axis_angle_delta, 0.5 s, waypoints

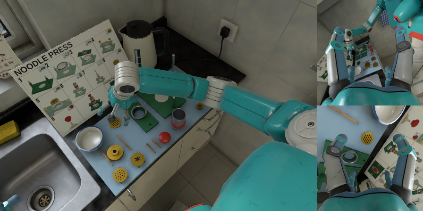R 550 -177 131, 34 6 -94, 89 -35 30, 123, tips 0 -68 123, 68 0 123, 0 68 123, -68 0 123. L 366 187 340, -22 -97 -14, -93 16 34, 126, tips 0 73 123, 73 0 123, 0 -73 123, -73 0 123. Base. Camera 158 40 771, 37 -41 -83, -76 -65 -1

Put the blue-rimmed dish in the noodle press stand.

right position: 2.9 14.5 -4.5; rotation: 0.12 0.93 -0.33 8.9; gripper: 12.3; thumb: 0.0 -0.1 0.0; index: 0.0 0.0 0.0; middle: 0.0 0.1 -0.1; ring: 0.0 0.0 0.0
left position: 0.0 0.0 0.0; rotation: -0.51 -0.43 -0.74 0.1
base: 0.0 0.0 0.0
